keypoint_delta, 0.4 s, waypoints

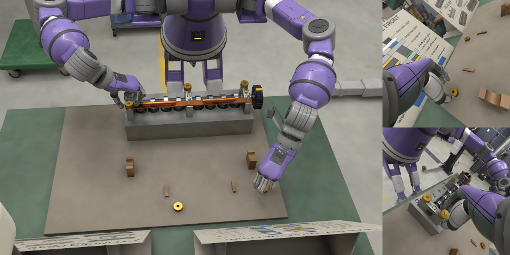R -183 846 823, 0 100 0, 93 0 36, 27, tips 14 26 124, 24 69 126, 6 68 124, -10 43 56. L 223 940 604, 0 100 0, 58 0 81, 35, tips 15 -22 124, 24 -72 125, 6 -72 125, -10 -41 66. Base. Camera 1001, 1 76 65, 100 -1 0

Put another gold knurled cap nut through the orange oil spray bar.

R500499500505500502495500498t501505500i500494500m500496501r500497509 L500500500t501500500i500500500m500500500r500500500 B500500500
